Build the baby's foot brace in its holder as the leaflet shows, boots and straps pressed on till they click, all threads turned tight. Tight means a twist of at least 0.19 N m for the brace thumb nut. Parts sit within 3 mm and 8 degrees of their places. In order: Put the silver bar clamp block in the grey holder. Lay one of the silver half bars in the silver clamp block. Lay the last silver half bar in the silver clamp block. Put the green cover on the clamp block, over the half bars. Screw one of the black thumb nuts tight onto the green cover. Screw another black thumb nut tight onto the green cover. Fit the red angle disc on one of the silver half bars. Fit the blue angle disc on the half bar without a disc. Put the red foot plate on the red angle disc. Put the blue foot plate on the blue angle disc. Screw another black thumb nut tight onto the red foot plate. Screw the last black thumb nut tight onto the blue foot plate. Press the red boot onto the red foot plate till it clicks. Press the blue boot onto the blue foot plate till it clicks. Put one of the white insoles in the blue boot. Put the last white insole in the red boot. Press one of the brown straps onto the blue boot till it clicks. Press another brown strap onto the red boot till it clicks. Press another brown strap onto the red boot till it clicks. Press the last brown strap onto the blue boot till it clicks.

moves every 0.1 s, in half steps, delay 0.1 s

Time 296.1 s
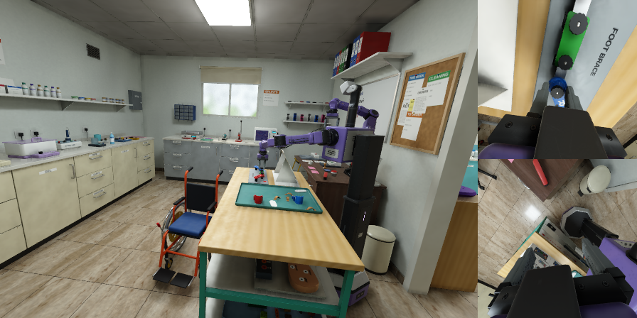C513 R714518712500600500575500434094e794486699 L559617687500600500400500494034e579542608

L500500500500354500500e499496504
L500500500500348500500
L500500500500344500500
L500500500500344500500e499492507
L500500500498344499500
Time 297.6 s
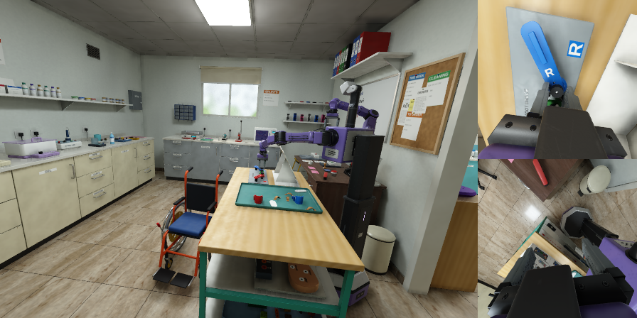C513 R714518712500600500575500433094e793487699 L559617687500600500600500499033e578536609

L500500500498344499500
L500500500498344499500
L500500500500352500500e500488506
L500500500500392500500
L501498498500438500500
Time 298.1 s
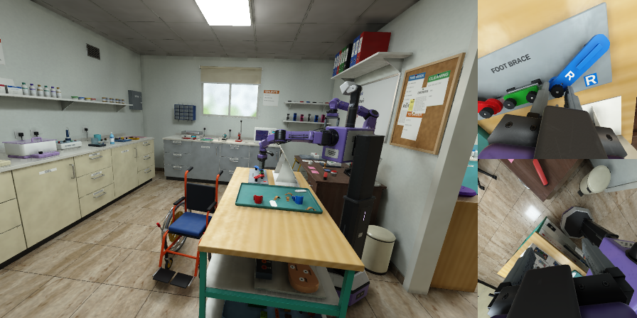C513 R714518712500600500575500433094e794486699 L559617687500600500542500591033e578533610

L501500498
hold
hold
hold
L500500500500530500467
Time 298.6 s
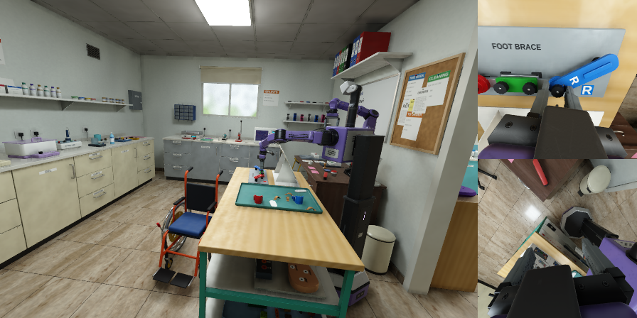C513 R714518712500600500575500434094e794486699 L559617687500600500525500597033e578533611

L500498500500564500500
L500500500500600500500e501508493
L500498500500624500500
L500498500500636500500
L500498500502642501500e499514489
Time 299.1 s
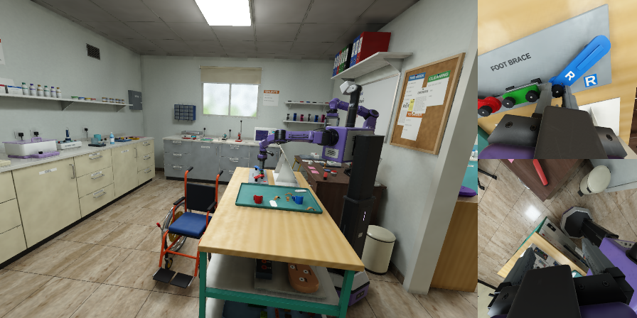C513 R714518712500600500575500434094e794486699 L559617687500600500563500577024e578534610

L500498500502644501500
L500500500501644498500
L500500500500644500500e500514497
L500500500500644500500
L502498501502646501500
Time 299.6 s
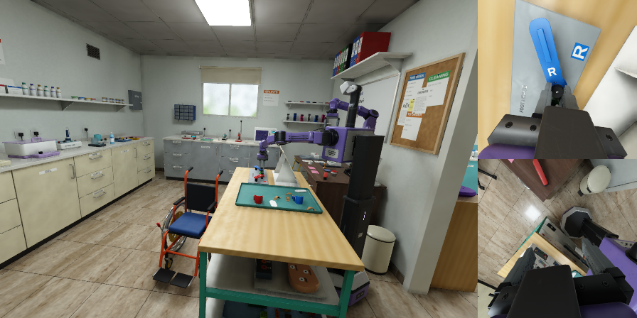C513 R714518712500600500575500433094e794487699 L559617687500600500600500491024e578536609

L503498500501646498500e501512490
L503498500501646498500
L503498500501644498500
L503500500500644500500e501512496
L503500500500646500500
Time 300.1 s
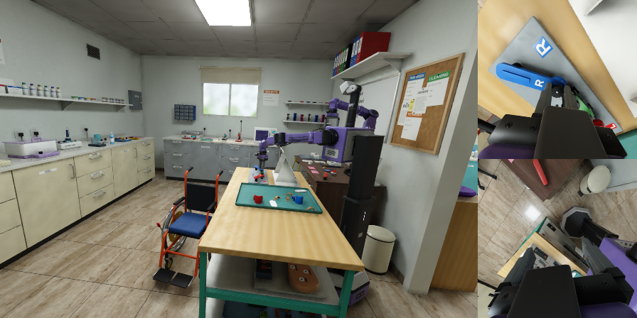C513 R714518712500600500575500434094e794486699 L559617687500600500548500412024e578538609

L503500500500646500500
L501500498500640500500e501514496
L501500498501604498500
hold
hold
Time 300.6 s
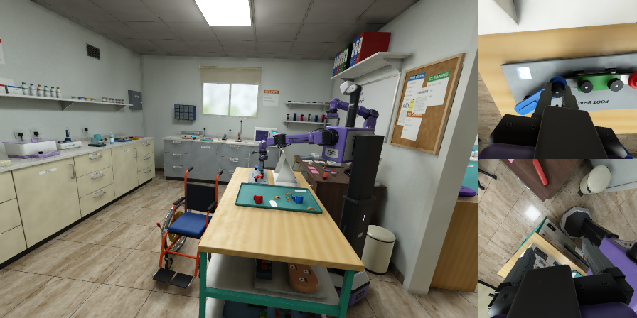C513 R714518712500600500575500433094e794486699 L559617687500600500454500411024e579541608

hold
hold
hold
L501500498500502500511
hold
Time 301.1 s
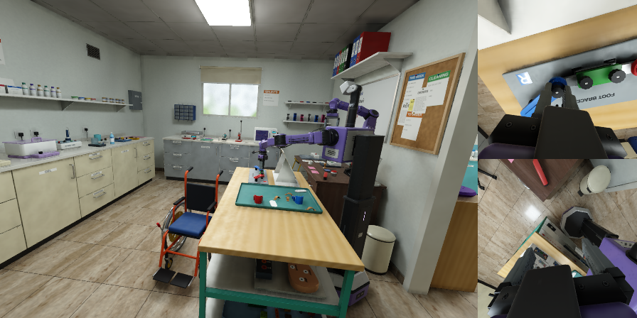C513 R714518712500600500575500433094e794486699 L559617687501600500449501414024e579541608

hold
L500498500
L500490500
L500478500
L500466500
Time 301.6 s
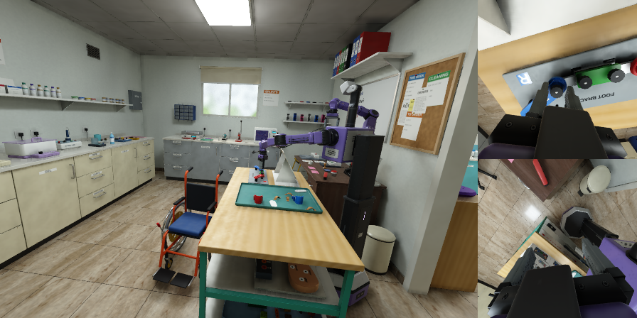C513 R714518712500600500575500434094e794486699 L559616687501600500449501414035e579541608

L500460500
L500464500
L500476500
hold
hold
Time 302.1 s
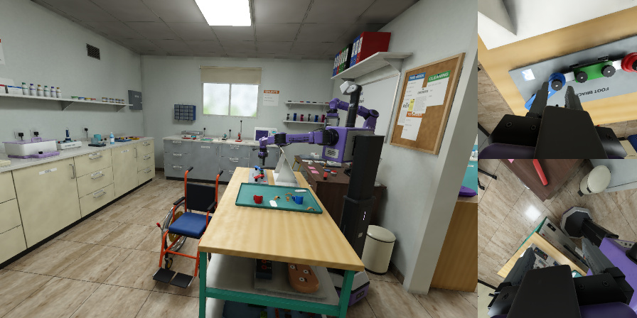C513 R714518712500600500575500434094e794486699 L559610687501600500448501414035e578538607

hold
hold
B499500503
B497500514
B494500530
L498500496 B490500546
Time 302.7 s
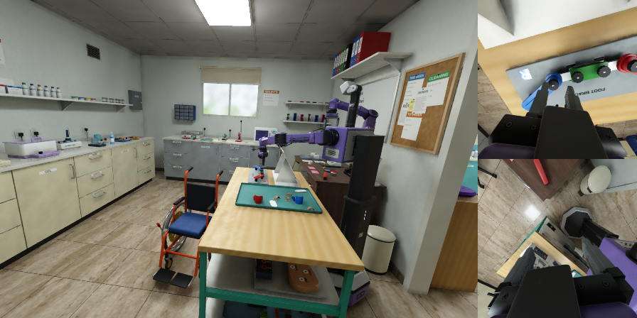C513 R712518712500600500576500435094e793486700 L558610683501600500451500413035e578538605

R497498495 B487499558
R497498495 L498500493502500501500 B485499568
R498498496 L500498494 B484499574
B484499575
L501498498 B484499574
